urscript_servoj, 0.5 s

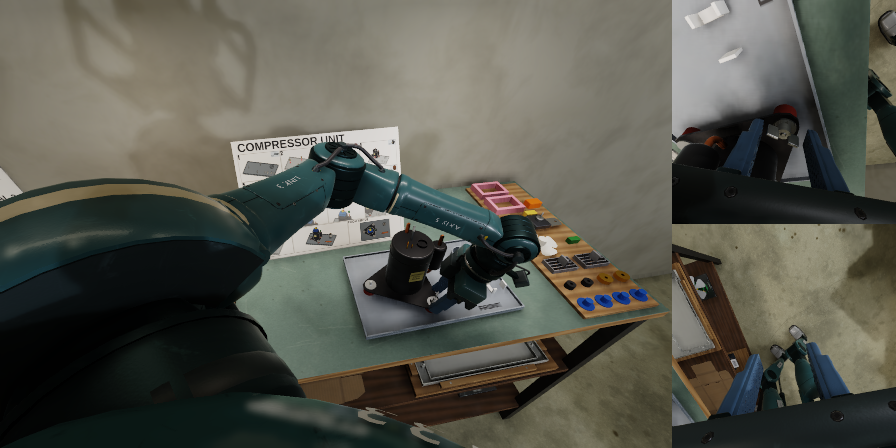R joints 114 74 -99 119 -77 100 80, 366 -329 278, -1 0 -100, -57 -82 1, 48. L joints 77 26 -98 81 -102 95 -5, 470 174 51, -16 30 -94, -89 -46 0, 44. Torso joints 479. Base. Head 48 41. Camera 85 63 555, 50 56 -66, 75 -67 0
servoj([1.9901, 1.3003, -1.7265, 2.0711, -1.3480, 1.7416, 1.3925]) # right
rq_move(145) # right
servoj([1.3433, 0.4452, -1.7045, 1.4109, -1.7728, 1.6568, -0.0942]) # left
rq_move(153) # left
set_torso([0.479])
set_base([0.000, 0.000, 0.0000])
set_head([0.8426, 0.7206])

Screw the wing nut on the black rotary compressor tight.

servoj([1.3682, 0.4660, -1.7506, 1.5108, -1.8495, 1.6219, -0.3135]) # left
rq_move(252) # left
